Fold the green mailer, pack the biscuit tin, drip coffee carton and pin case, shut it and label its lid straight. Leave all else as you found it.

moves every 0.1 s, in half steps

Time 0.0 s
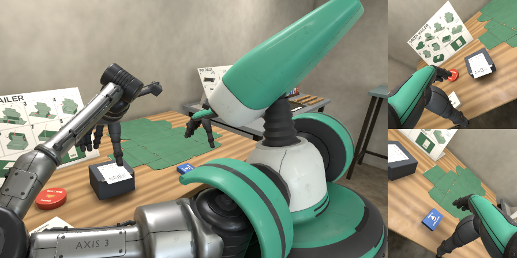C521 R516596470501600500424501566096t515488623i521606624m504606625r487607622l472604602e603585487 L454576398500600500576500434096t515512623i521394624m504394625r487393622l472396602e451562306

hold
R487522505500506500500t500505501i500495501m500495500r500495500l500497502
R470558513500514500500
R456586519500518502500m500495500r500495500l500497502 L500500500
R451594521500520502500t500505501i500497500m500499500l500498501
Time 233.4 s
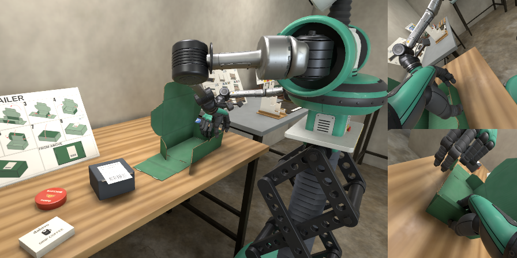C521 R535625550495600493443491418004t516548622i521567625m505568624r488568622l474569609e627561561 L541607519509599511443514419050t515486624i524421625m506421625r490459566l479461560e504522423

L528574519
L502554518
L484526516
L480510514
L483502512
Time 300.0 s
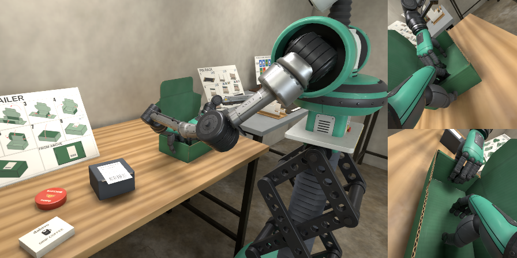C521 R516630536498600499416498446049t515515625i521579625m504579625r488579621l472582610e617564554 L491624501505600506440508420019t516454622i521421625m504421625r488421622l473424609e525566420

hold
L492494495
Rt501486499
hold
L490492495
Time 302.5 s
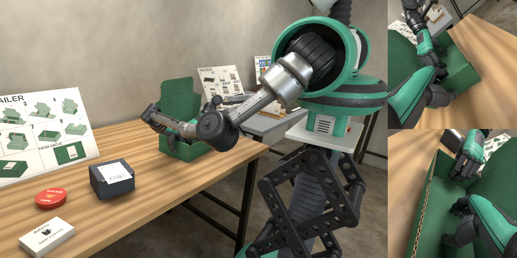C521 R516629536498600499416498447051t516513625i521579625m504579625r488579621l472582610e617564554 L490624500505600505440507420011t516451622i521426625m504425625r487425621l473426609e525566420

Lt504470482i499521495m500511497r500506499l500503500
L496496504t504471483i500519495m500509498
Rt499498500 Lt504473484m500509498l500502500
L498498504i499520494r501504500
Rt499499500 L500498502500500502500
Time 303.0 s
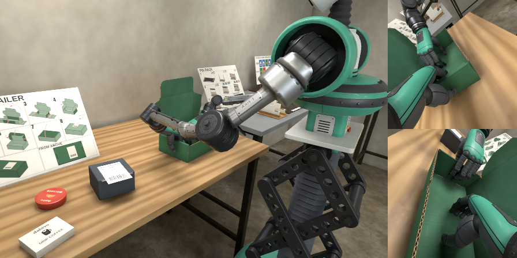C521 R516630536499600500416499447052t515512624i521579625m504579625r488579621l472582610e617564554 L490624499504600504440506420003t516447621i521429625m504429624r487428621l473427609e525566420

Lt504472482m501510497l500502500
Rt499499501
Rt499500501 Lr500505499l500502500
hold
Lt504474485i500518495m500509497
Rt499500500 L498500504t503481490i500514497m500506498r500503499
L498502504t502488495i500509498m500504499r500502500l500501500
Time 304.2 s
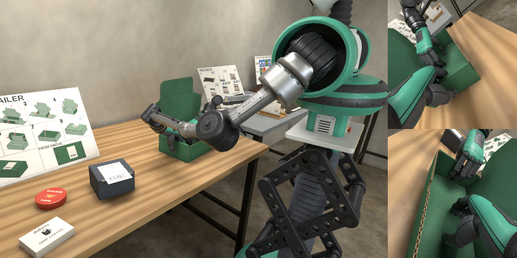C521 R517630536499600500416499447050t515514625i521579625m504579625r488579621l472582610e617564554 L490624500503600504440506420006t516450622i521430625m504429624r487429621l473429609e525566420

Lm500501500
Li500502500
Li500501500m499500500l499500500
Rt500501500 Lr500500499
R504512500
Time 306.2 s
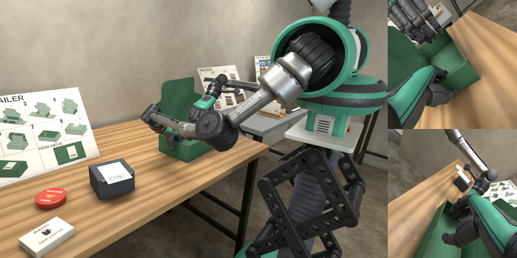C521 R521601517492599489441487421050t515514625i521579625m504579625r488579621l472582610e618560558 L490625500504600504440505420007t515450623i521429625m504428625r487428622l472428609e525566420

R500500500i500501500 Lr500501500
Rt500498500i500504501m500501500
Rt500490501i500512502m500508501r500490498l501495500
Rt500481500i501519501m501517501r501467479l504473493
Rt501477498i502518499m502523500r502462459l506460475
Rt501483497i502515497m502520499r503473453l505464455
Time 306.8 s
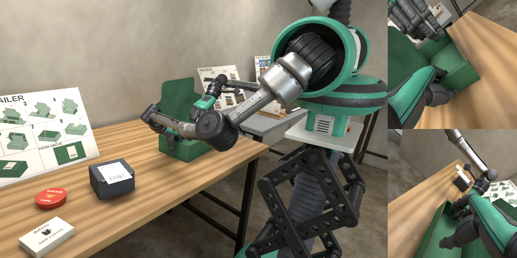C521 R521601517492599489440487421084t515497625i522598627m505595626r488548602l476556602e618560558 L490625500504600504440505420007t515450623i521429625m504428625r487428622l472428609e525566420

Rr502491466l503483460
Rt500496499l500497476
Rm500501500l501500494 Lt501498499r500502500
Rr500501497l500501496
hold
Rt500507502i500498501m500498500 Lt501497499
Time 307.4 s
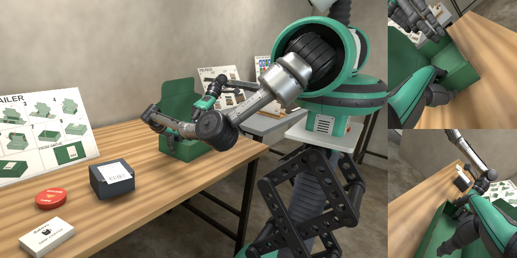C521 R521601517492599489440487421096t515488623i524606624m506607625r490540566l479539560e618560558 L490625500504600504440505420007t516451623i521429625m504428624r487429622l472428609e525566420

R494500495t500513502i500492501m500492500
R491502489t500516501i500488501m500488500
R488502485t500512500i500487500m500488500
R488502485t500509500i500489500m500488500
R488502485t500511500i500489500m500488500
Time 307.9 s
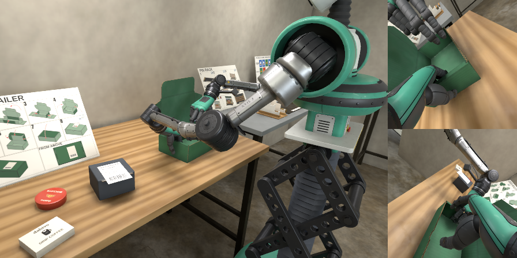C521 R519602515492599489440487421073t515504624i524592625m506594625r490541566l478539560e616560557 L490625500504600504440505420007t516450623i521429625m504429624r487429622l472428609e525566420

R488504485t500507500i500489500m500488500
R488504485t500505500i500496500m500495500 Lr500502499
R488502485t500503500i500496500m500495500
R487502487t500508499i500496499m500496499r500500499l501500499
R486502484t500499500i500498500m500498500r500499500l501500500 Lr500501500
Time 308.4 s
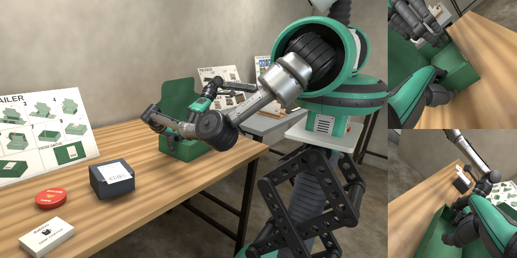C521 R516603510492599489440487421050t515515625i523580625m506580625r490541566l479539560e612560555 L490625500504600504440505420007t516450623i521429625m504429624r487429621l472428609e525566420

R488502485t500506499i500496499m500496499
R488504485t500498500i500501500m500500501r500500501
R488504485t500499500
R488504485
R484516478
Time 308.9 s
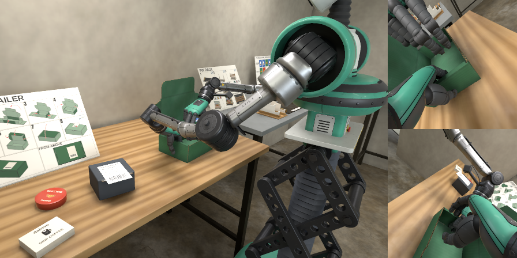C521 R512603506492599489440487421049t515515624i523579625m506579626r490540566l479539560e609561552 L490625500504600504440505420007t516450623i521429625m504428624r487429622l472428609e525566420

R479532472 Lt500497499
R484534478
R493526489
R500518498
R500516502
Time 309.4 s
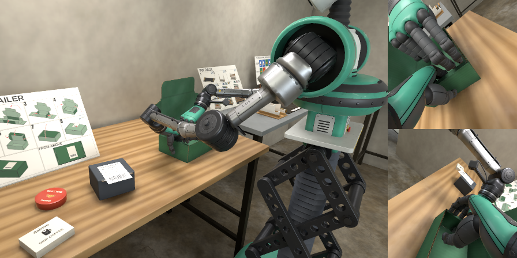C521 R510610502492599489441487421049t515515624i523579625m506579626r490540566l479539560e606562548 L490625500504600504440505420007t515450623i521429625m504428624r487429622l472428609e525566420

R500516502
R500518500m500501500
R502524500
R502528500i500500501 Lr501502499
R502530502m500502501
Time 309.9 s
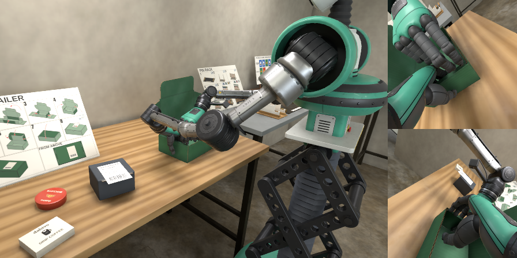C521 R509612502490599488441484421049t515515624i524580625m506578625r490540566l479539560e606563547 L490625500503600504440505420007t515451623i521429625m504429624r487429622l472428609e525566420

Rm500502501 Lt502497499
Ri500498501
Rm500501500 Lr499500500
Ri500495501
Lt500499500r500500501
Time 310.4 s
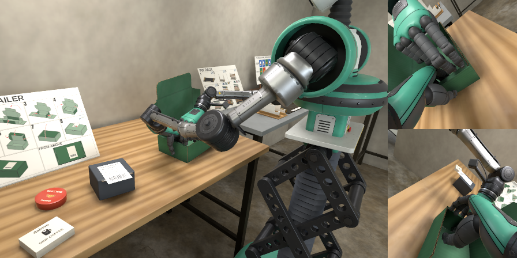C521 R509612502490599486441483421053t515515624i524584625m506580626r490540566l479539560e606563547 L490625500503600504440505420007t515452623i521430625m504429624r488430621l472428609e525566420

Ri500491501m500499500 L502502502t500501500i500499500m500499500r501500500
Ri499489500 L502500504t500501500i500498500m500498500r501499500l500498500
Ri499487500 L502500504t500501500i500497500m500497500r500498499l500497500
Ri499486499r499500500 L501498506t500502500i500497500m500497500r500497500l500496500
Ri499486499 Lt500506500i500495500m500495500r500494500l500495500
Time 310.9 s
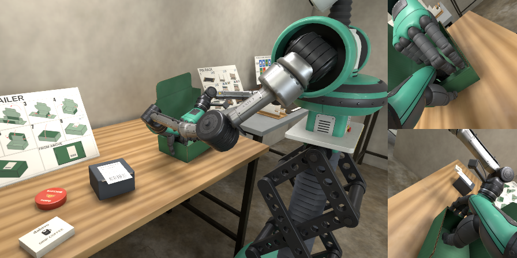C521 R509612502489598486441482421052t515514624i524584626m506579625r490540566l479539560e606563547 L490625500504600504440505420013t514455624i521427625m504426624r488428621l472425609e525566421

Ri499486499 L501498506t500519500i500494500m500494500r500494500l500495500
Lt501522500i500496500m500496500r500496500l500498500
L502500504t500517501i500500501m500500501r499500500l500501500
Rm500504501 L500498504t500508500i500502500m500503500r500503500l500503500
Rm500505501 L502498504i500504500m500504500r500504500l500504500
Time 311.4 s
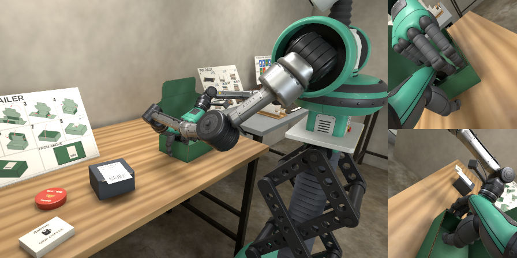C521 R509612502490598486441483421047t515514624i524577625m506576625r490540566l479539560e606563547 L491625501504600504440505420039t515476624i521422625m504422625r488423621l472422609e525566421

Ri500494500m500506501r500501500 L502498504i500504500m500504500r500504500l500504500
Rm500507501 Li500504500m500504500r500504500
Ri500495500 Li500504500m500504500
Rm500507501r501501501 Lm500503500
Ri499496500m500507501
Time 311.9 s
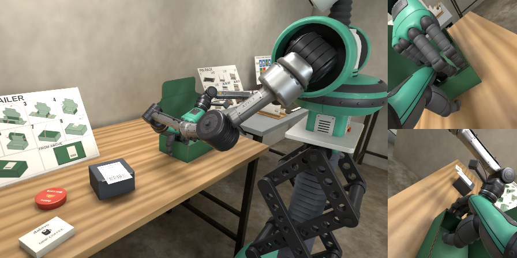C521 R509612502489598486441483421048t515514624i524577625m506577625r490540565l479539560e606563547 L491625501504600503440505420033t515477624i521429625m504428625r488429621l472427609e525566421

Ri499496501m500508502
L500498502
Rm501507502
Ri500494500r500501502
hold
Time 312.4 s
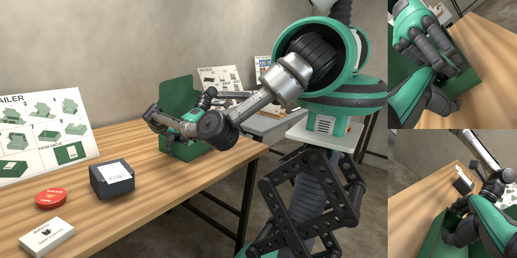C521 R509612502489598487441483421052t515514624i524581626m506581625r491540566l479539560e607563547 L491625501505600503440505420032t515477624i521429625m504429625r488429621l472427609e525566421

Ri500492499m501504501
R505512507m501503501r499501501 Lt500506500i500495500m500495500r500495500l500495500
R513472513 Lt500507500i500494500m500494500r500494500l500494500
R523438529505502494500i500492499
R537424550502508498500i500501500m500499500r500499500
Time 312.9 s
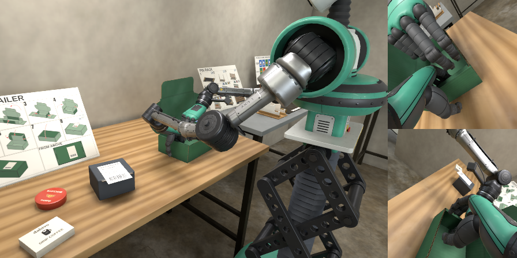C521 R511606505491599489440485421049t515514624i524573625m507584626r490541567l479539560e608562551 L491625502504600503440505420044t515483624i521424625m504424625r488423621l472421609e525566421

R555442572500516498500i500505500m499496499r500499499
R565462586498522500500i500506500
R567476592496524500500i500504500 L500484500
R567482592496526500500 L500444500e488486483
R567480592498526500500m500499500 L498408498500498500500
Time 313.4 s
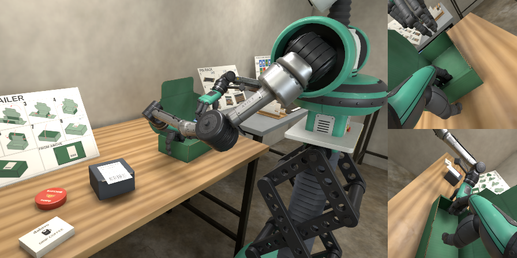C521 R527596526488599489426484434050t515514624i524579625m506580625r490540566l479539560e629559564 L491620502504600504440505420045t515483624i521423625m504423625r488423621l472421609e525565419

R567480592498526502500 L499392494500496500500
R558484579498522502500 L500404484502490498500
R533492544 L495430469504478496500
R509498513500504498500 L493458457506468497500
L489476453508462497500
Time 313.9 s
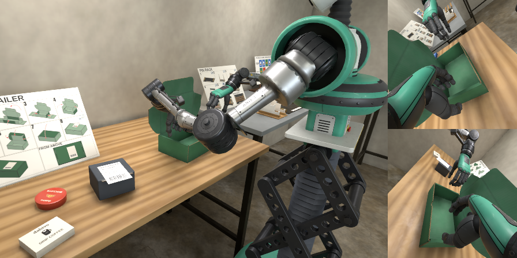C521 R538593541486598490418483446050t515514624i524579625m506579625r490540566l479539560e645554568 L490599496503600507452508412045t515483624i521423625m504423625r488423621l472421609e523563408

L489484451509462495500
R500498500500500500500 L491484453509462495500
R502498500 L493482453508464497500
L493484453508464497500
L491484453508462497500
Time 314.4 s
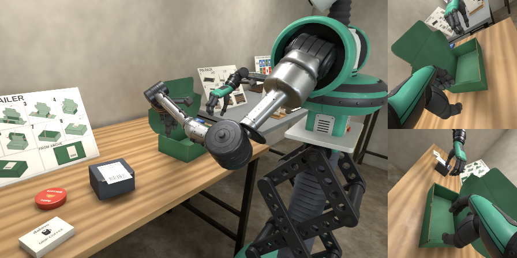C521 R538592541486599491417483446050t515514624i524579625m506579625r490540566l479539560e645554568 L488594485502599516484516403045t515483624i521423625m504423625r488423621l472421609e530563390

L489484453508462497500
L492486459506470499500
L496492477504484498500
hold
hold
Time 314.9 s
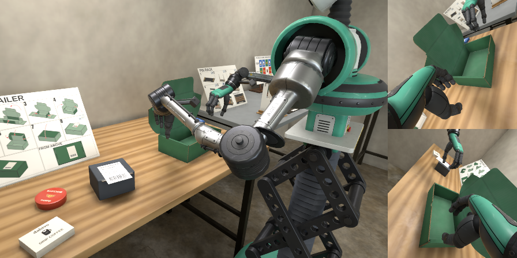C521 R538593541486599491417483446050t515514624i524579625m506579625r490540566l479539560e645554568 L486591477500598521505521402045t515483624i521423625m504423625r488423621l472421609e537561379

hold
R500500500
hold
L502498496
hold
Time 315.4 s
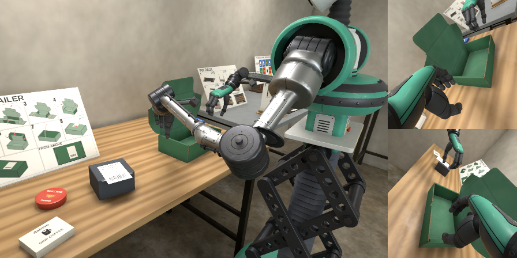C521 R537593541486599491417483446050t515514624i524579625m506579625r490540566l479539560e645554568 L486591477500598521505521402045t515483624i521423625m504423625r488423621l472421609e537561379

L502498498
hold
hold
R496510522502488498500
R491522541507478495500
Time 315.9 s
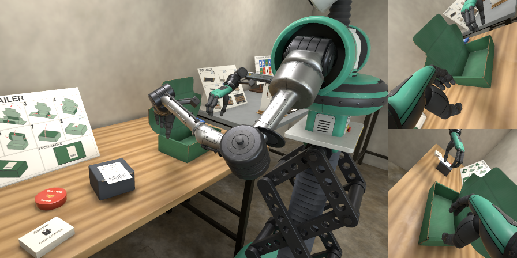C521 R537593542487599491419484444050t515514624i524579625m506579625r490540566l479539560e644554568 L486591477500598521505521402045t515483624i521423625m504423625r488423621l472421609e537561379

R488528553507472493500
R488528551507470493500
R488526553507470493500
R491528549509472493500
R491542541507476495500
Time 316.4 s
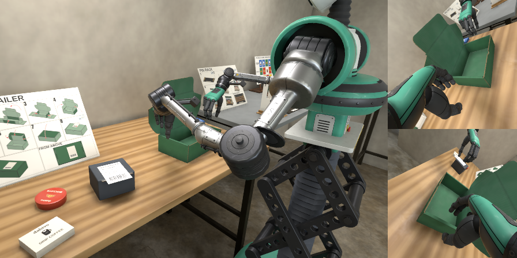C521 R535602557496600495437493423050t515514624i524579625m506579625r490540566l479539560e632553568 L486591477500598521505521402045t515483624i521423625m504423625r488423621l472421609e537561379

R495558530504482496500
R496550516
R499530506
R500518500502500500500
R500518500
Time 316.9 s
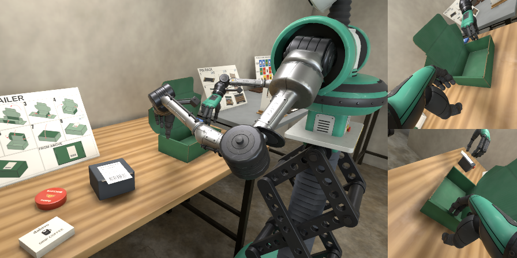C521 R534611560497600495442494419050t515514624i524579625m506579625r490540566l479539560e627555566 L486591477500598521505521402045t515483624i521423625m504423625r488423621l472421609e537561379

R502524500
R502528502
Rm500502502
R504526504m500504503
Rm500505504
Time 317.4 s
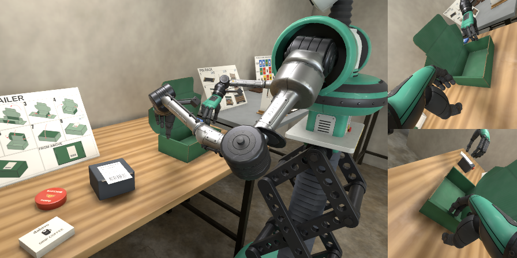C521 R534612559495600495442493419049t515514624i524580625m507577622r490540566l479539560e627555565 L487591476500598521505521402045t515483624i521423625m504423625r488423621l472421609e537561379

Rm500505505
Rm500506505
Rm500507506
hold
Rm499508506
R506530503
R506532503m499509505
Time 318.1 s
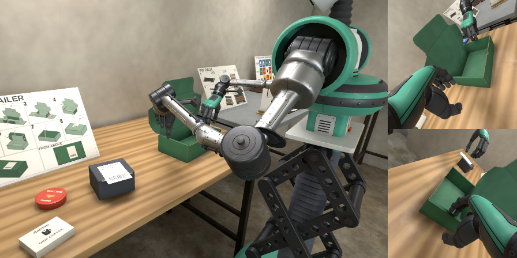C521 R534611559494600494442492419049t515514624i524580625m506577624r490540566l479539560e627555565 L487591476500598521505521402045t515483624i521423625m504423625r488423621l472421609e537561379

R504534504m499510505
R504536504
Rm500511505
hold
Rm500512505
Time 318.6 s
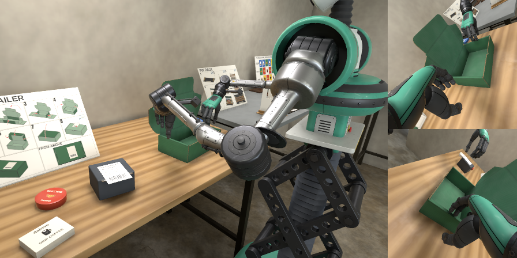C521 R534611559494600494442491419049t515514624i524580625m506578624r490540566l479539560e627555565 L487591476500598521505521402045t515483624i521423625m504423625r488423621l472421609e537561379

Rm499512505
R506534503
L492500497498496500500t500503500i500497500m500497500r500497500l500497500
R504522502 L469494474496484500500t500508500i500491500m500492500r500491500l500491500
R504510500 L443486448496472500500t500514500i500486500m500486500r500486500l501490499
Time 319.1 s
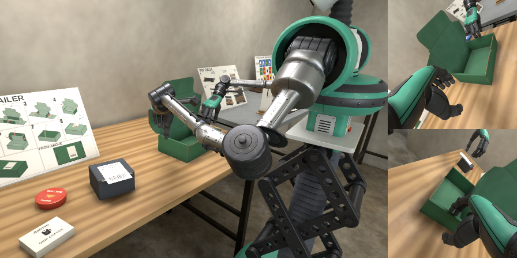C521 R534611560494600494442492419050t515514624i524580625m506580626r490540566l479539560e627555565 L483590473498598520512520403055t514488624i521418625m504418625r488417621l472414610e537560378

R502500500 L429480432494464497500t500517500i500483500m500483500r500484500l501489498
R502486498 L427480428494462497500t501518500i500483500m500482500r500483500l500488496
R512452499502506496500m500504501 L425482430494462497500t501516499i500488500m500484500r500485500l499488495
R525418507500514500500m501493497 L425484432494462497500i500493499r500490500l499491495
R550422520495524506500m501491496 L421486435492464497500t500505499i500495499r500494500l499493496
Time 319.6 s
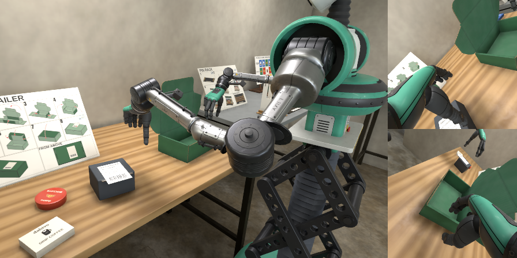C521 R537600561495600496437494423053t515514624i524580625m506584628r490540566l479539560e632552568 L464585454496599514544515411096t515511623i521398625m504395625r488395621l473400604e537555372

R568446525491532507500 L414490442492464497500
R577462530491536507500 L407496450492466497500
R575464530491538509500m500499500 L402502457492468495500
R577464530491538509500 L398506461492468495500
R579466533491538509500 L397506463492468495500
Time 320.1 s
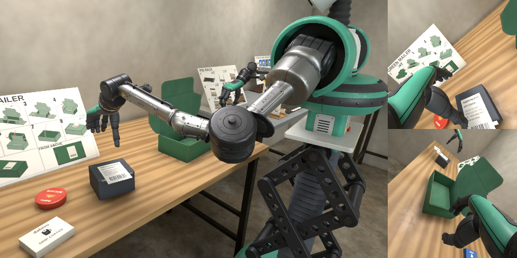C521 R556589568485599492416484448050t515514624i524580625m507580626r490540566l479539560e661543572 L439585442497600507568507427096t515512623i521396625m504394625r488393621l473399604e528551377

R584468541491538507500 L397506463492468497500
R587472550493536507500 L397506463494468497500
R587478556493532507500 L399506465494470497500
R580486559495530506500 L405506468494472497500
R553492546498522502500 L436504481494482499500
